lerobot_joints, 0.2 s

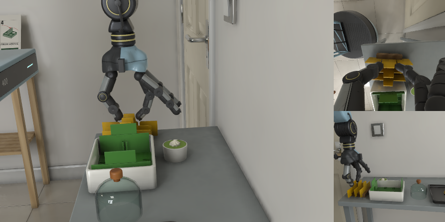R joints 13 21 5 138 -6 21 2, 481 -60 74, 0 0 -100, 100 -7 0, 32, tips 0 -29 176, 30 125 157, 0 27 178, -30 124 157. Torso joints 475. Camera 556 -986 384, 2 95 -32, 100 -4 -4
{"j1.pos": 12.6, "j2.pos": 21.1, "j3.pos": 5.1, "j4.pos": 138.1, "j5.pos": -5.8, "j6.pos": 20.9, "j7.pos": 1.8, "grip.pos": 21, "thumb_x.pos": 0.0, "thumb_y.pos": -28.7, "thumb_z.pos": 175.6, "index_x.pos": 30.3, "index_y.pos": 124.8, "index_z.pos": 156.9, "middle_x.pos": 0.0, "middle_y.pos": 26.6, "middle_z.pos": 177.7, "ring_x.pos": -30.3, "ring_y.pos": 124.3, "ring_z.pos": 156.6, "t1.pos": 475.3}

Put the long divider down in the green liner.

{"j1.pos": 12.6, "j2.pos": 21.1, "j3.pos": 5.1, "j4.pos": 138.0, "j5.pos": -5.8, "j6.pos": 20.9, "j7.pos": 1.8, "grip.pos": 16, "thumb_x.pos": 0.0, "thumb_y.pos": -24.2, "thumb_z.pos": 175.6, "index_x.pos": 30.3, "index_y.pos": 124.7, "index_z.pos": 157.0, "middle_x.pos": 0.0, "middle_y.pos": 22.1, "middle_z.pos": 177.7, "ring_x.pos": -30.3, "ring_y.pos": 124.2, "ring_z.pos": 156.5, "t1.pos": 475.3}
